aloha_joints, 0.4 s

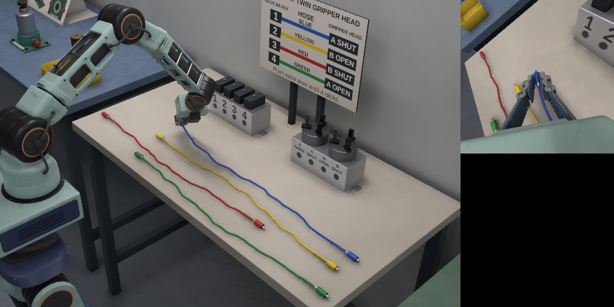R joints -9 57 -9 88 -105 -49 -120, 633 202 61, 19 64 -74, 92 -39 -11, 14. Torso joints 439. Base. Camera -407 -1231 1156, 54 62 -57, 75 -66 0
[-0.153, 0.995, -0.165, 1.532, -1.829, -0.852, -2.090, 0.10, 0.439, 0.000, 0.000, 0.000]

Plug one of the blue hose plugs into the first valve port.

[-0.261, 0.911, -0.215, 1.614, -1.777, -0.687, -1.796, 0.00, 0.439, 0.000, 0.000, 0.000]
